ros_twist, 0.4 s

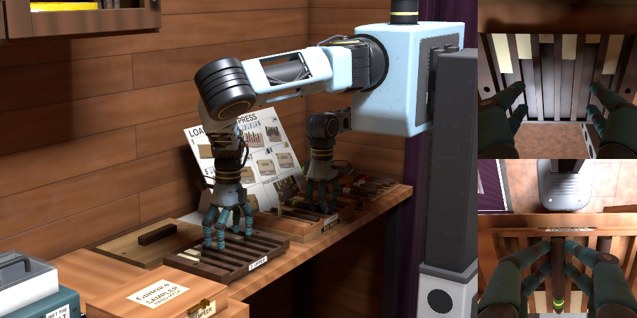R 284 -68 46, -4 0 -100, 1 100 0, 15, tips 19 -16 131, 19 16 130, -19 16 130, -19 -15 131. L 334 284 61, 0 0 -100, -1 -100 0, 86, tips 19 51 131, 19 -51 131, -19 -51 131, -19 52 131. Base. Camera -542 1417 617, 58 -78 -25, -80 -60 -1

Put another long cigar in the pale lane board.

right_twist: {linear: {x: 0.000, y: 0.000, z: 0.000}, angular: {x: 0.00, y: 0.00, z: 0.00}}
right_gripper: {position: 0.018}
right_thumb: {thumb_x: 0.000, thumb_y: -0.015, thumb_z: 0.003}
right_index: {index_x: 0.000, index_y: 0.022, index_z: 0.006}
right_middle: {middle_x: 0.000, middle_y: 0.021, middle_z: 0.006}
right_ring: {ring_x: 0.000, ring_y: -0.023, ring_z: 0.006}
left_twist: {linear: {x: 0.000, y: 0.000, z: 0.000}, angular: {x: 0.00, y: 0.00, z: 0.00}}
left_gripper: {position: 0.086}
left_thumb: {thumb_x: 0.000, thumb_y: 0.000, thumb_z: 0.000}
left_index: {index_x: 0.000, index_y: 0.000, index_z: 0.000}
left_middle: {middle_x: 0.000, middle_y: 0.000, middle_z: 0.000}
left_ring: {ring_x: 0.000, ring_y: 0.000, ring_z: 0.000}
cmd_vel: {linear: {x: 0.000, y: 0.000}, angular: {z: 0.000}}
